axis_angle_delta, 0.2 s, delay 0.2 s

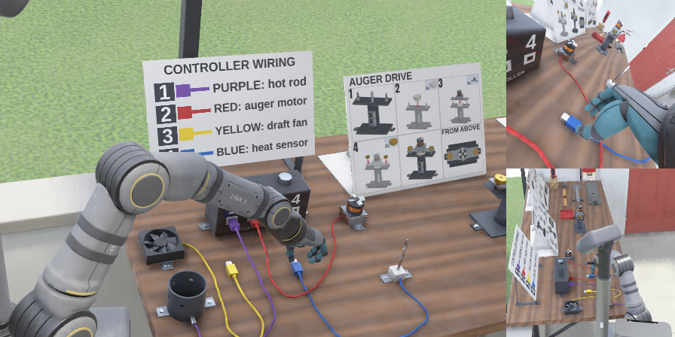R 526 262 49, -2 20 -98, 100 9 0, 28, tips 13 19 105, 17 60 105, 3 60 105. Base. Camera 166 -710 976, 19 80 -57, 98 -15 11

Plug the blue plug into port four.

position: 0.0 0.2 -0.7; rotation: 0.15 -0.39 -0.91 0.1; gripper: 2.8; thumb: 0.0 0.0 0.0; index: 0.0 0.0 0.0; middle: -0.1 0.0 0.0
base: 0.0 0.0 0.0
